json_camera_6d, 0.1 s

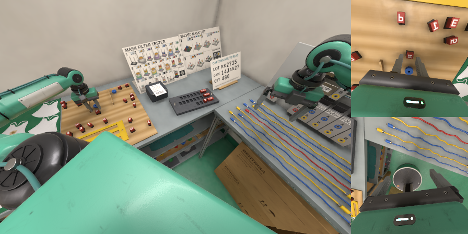R 374 -20 443, 0 63 78, 87 38 -31, 110. L -477 -52 695, 0 64 77, -91 33 -27, 35. Base. Head 29 51. Camera 564, 0 -63 -78
{"right": {"position": [0.374, -0.020, 0.443], "rotation": [0.492, -0.676, 0.549, 0.871, 0.382, -0.310], "gripper": 0.110}, "left": {"position": [-0.477, -0.052, 0.695], "rotation": [0.422, 0.700, -0.575, -0.906, 0.326, -0.269], "gripper": 0.035}, "base": [0.000, 0.000, 0.000], "head": [0.515, 0.888]}

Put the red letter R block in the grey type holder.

{"right": {"position": [0.374, -0.020, 0.443], "rotation": [0.492, -0.677, 0.548, 0.871, 0.382, -0.310], "gripper": 0.110}, "left": {"position": [-0.477, -0.046, 0.699], "rotation": [0.446, 0.691, -0.569, -0.895, 0.344, -0.284], "gripper": 0.035}, "base": [0.000, 0.000, 0.000], "head": [0.514, 0.888]}
